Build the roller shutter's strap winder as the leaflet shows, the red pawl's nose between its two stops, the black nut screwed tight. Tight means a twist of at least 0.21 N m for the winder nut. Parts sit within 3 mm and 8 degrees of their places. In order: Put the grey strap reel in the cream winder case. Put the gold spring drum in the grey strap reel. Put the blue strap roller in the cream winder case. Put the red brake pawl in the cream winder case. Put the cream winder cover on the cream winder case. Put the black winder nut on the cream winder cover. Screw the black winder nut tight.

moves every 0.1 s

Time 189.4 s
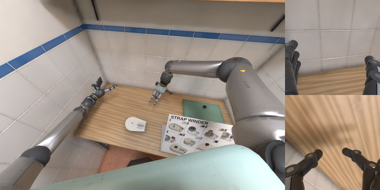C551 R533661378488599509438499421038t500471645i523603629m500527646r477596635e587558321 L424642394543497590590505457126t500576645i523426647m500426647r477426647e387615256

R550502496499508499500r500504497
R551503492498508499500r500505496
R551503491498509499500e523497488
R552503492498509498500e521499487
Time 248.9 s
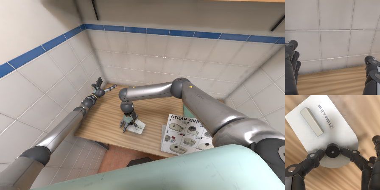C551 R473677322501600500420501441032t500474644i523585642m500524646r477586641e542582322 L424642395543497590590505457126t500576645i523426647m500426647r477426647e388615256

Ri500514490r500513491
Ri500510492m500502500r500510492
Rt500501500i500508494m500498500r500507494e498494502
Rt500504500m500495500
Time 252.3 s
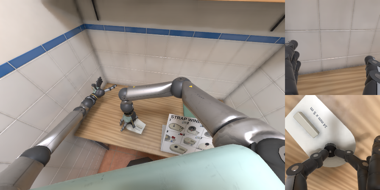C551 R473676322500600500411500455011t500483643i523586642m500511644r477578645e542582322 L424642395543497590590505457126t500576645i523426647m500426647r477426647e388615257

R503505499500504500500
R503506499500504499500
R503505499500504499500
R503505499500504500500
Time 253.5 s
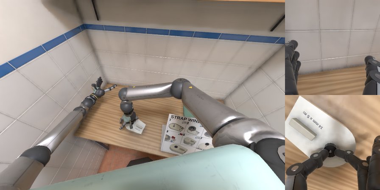C551 R473676323500600500404501471011t500483643i523586642m500511644r477578645e542583322 L424642395543497590590505457126t500576645i523426647m500426647r477426647e388615257

R503505498500504500500
R503505498500503500500
R503506498499504500500
R503506498499504500500
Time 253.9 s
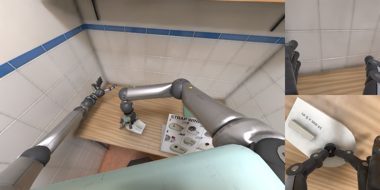C551 R473676323500600500403500475011t500483643i523586642m500511644r477578645e543583322 L424642395543497590590505457126t500576645i523426647m500426647r477426647e388615256

R503505498500504500500
R503505498500504500500
R501499500500499500500
hold
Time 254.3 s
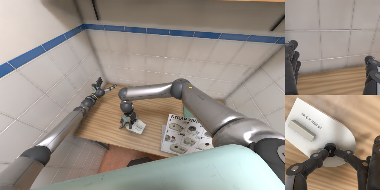C551 R473676323501600501403501475011t500483643i523586642m500511644r477578645e543583321 L424642395543497590590505457126t500576645i523426647m500426647r477426647e388615256

hold
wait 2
R501500499t500514494i500504497m500478489r500501499
R501501499t500505498i500508494m500491495r500509495e498496501
Rt500492501i500514489m500509501r500516491e497493502
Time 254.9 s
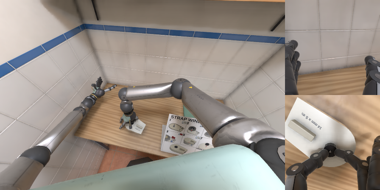C551 R473676323501600501403501475011t500483643i523587641m500511644r477580644e542583322 L424642395543497590590505457126t500576645i523426647m500426647r477426647e388615256

R501500499t500486502i500513490m500519502r500517490e498491503
Rt500484502m500521503r500513491e498491503
R502498499t500484502m500514502r500511492
R502492499t500491501m500505501e498489503
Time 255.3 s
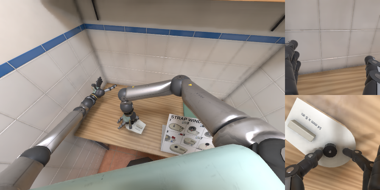C551 R473676322501600501403501475042t500470645i523596635m500529646r477598633e542579323 L424642395543497590590505457126t500576645i523426647m500426647r477426647e388615256

R501485499t500498500i500504497e498478506
R502476498t500501500e499468508
R505469496t500502500i500504497e501461508
R511465490i500504496e506458507
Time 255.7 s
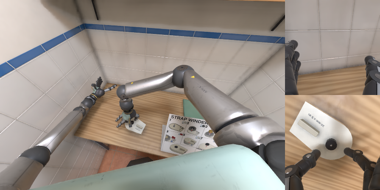C551 R474666321500600501403500475046t500467645i523599632m500530647r477602629e541566326 L424642394543497590590505457126t500576645i523426647m500426647r477426647e388615256

R517464483i500504497e510458505
R520466480499501500500e513462504 Le502500503
R519473482e513473502 Le500503501
R515480486e508478500
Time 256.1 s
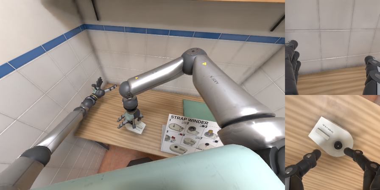C551 R481652314500600501403500476045t500468645i523602629m500530647r477602629e546550328 L424642394543498590590505457126t500576645i523426647m500426647r477426647e388615256

R509485492e503479499
R505492495e501488499
hold
hold
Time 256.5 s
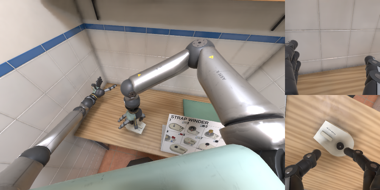C551 R484648312500600500403501476045t500468645i523602629m500530647r477602629e548544327 L424641395543497590590505457126t500576645i523426647m500426647r477426647e387615256

R501500499
hold
hold
hold
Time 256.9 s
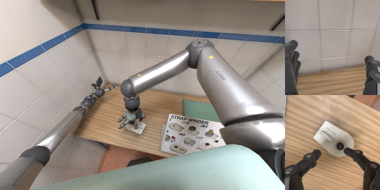C551 R483648312501600500403501476045t500468645i523602629m500530647r477602629e547544327 L424641395543497590590505457126t500576645i523426647m500426647r477426647e387615256

hold
hold
hold
hold
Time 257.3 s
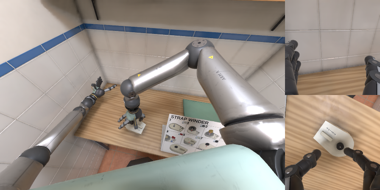C551 R483648312501600500403501476045t500468645i523602629m500530647r477602629e547544327 L424641395543497590590505457126t500576645i523426647m500426647r477426647e387615256

done
